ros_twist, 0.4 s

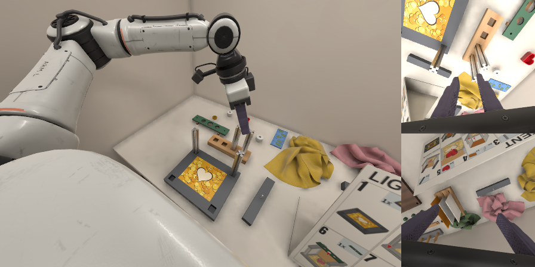R 515 -423 328, 21 -14 -97, 55 83 0, 128. L 482 125 201, 20 -31 -93, 83 55 -1, 38. Base. Head 36 45. Camera 136 48 490, 57 42 -71, 59 -81 0

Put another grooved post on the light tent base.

right_twist: {linear: {x: 0.002, y: 0.000, z: -0.001}, angular: {x: 0.00, y: 0.00, z: 0.00}}
right_gripper: {position: 0.128}
left_twist: {linear: {x: 0.065, y: 0.028, z: -0.005}, angular: {x: -0.36, y: -0.14, z: -0.98}}
left_gripper: {position: 0.038}
cmd_vel: {linear: {x: 0.000, y: 0.000}, angular: {z: 0.000}}
head: {pan: 0.00, tilt: 0.00}
